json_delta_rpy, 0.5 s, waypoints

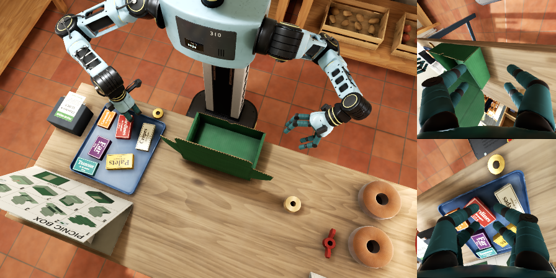R 364 -218 976, 0 0 -100, 42 91 0, 23, tips 18 -20 131, 19 20 131, -19 20 131, -19 -20 131. L 246 376 970, 35 -57 -74, 25 82 -51, 67, tips 19 42 131, 19 -42 131, -19 -42 131, -19 42 131. Base. Camera 692 250 1960, -31 -15 -94, -35 94 -3

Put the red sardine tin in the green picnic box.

{"right": {"position": {"x": 36.9, "y": -25.6, "z": -14.5}, "rotation": {"roll": 0.0, "pitch": -0.1, "yaw": 35.7}, "grip": 0.64, "thumb": {"thumb_x": 0.0, "thumb_y": -24.0, "thumb_z": 0.0}, "index": {"index_x": 0.0, "index_y": 24.0, "index_z": 0.0}, "middle": {"middle_x": 0.0, "middle_y": 24.0, "middle_z": 0.0}, "ring": {"ring_x": 0.0, "ring_y": -23.8, "ring_z": 0.0}}, "left": {"position": {"x": 0.1, "y": 0.1, "z": -0.5}, "rotation": {"roll": 0.0, "pitch": -0.1, "yaw": 0.0}, "grip": 0.61, "thumb": {"thumb_x": 0.1, "thumb_y": 0.0, "thumb_z": -0.3}, "index": {"index_x": 0.0, "index_y": -0.1, "index_z": 0.0}, "middle": {"middle_x": 0.0, "middle_y": -0.7, "middle_z": -0.1}, "ring": {"ring_x": 0.0, "ring_y": -0.4, "ring_z": 0.0}}, "base": {"forward": -0.1, "left": 0.2, "turn_left": 0.0}}
